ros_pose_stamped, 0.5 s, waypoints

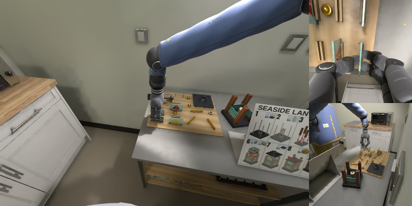R 593 164 71, 0 0 -100, -99 -15 0, 1, tips 0 -13 177, 15 11 178, -15 11 178. Base. Camera 135 25 611, 70 23 -68, 32 -95 0
pose: {position: {x: 0.5926, y: 0.1635, z: 0.0711}, orientation: {x: -0.759, y: 0.651, z: 0.001, w: 0.000}}
gripper: {position: 0.0006}
thumb: {thumb_x: 0.0000, thumb_y: -0.0125, thumb_z: 0.1768}
index: {index_x: 0.0152, index_y: 0.0105, index_z: 0.1783}
middle: {middle_x: -0.0152, middle_y: 0.0105, middle_z: 0.1781}
base: {forward: 0.0000, left: 0.0000, turn_left: 0.000}

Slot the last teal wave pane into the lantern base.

pose: {position: {x: 0.5927, y: 0.1616, z: 0.0975}, orientation: {x: -0.758, y: 0.652, z: 0.001, w: 0.000}}
gripper: {position: 0.0000}
thumb: {thumb_x: 0.0000, thumb_y: 0.0019, thumb_z: 0.1699}
index: {index_x: 0.0152, index_y: -0.0012, index_z: 0.1735}
middle: {middle_x: -0.0152, middle_y: 0.0016, middle_z: 0.1743}
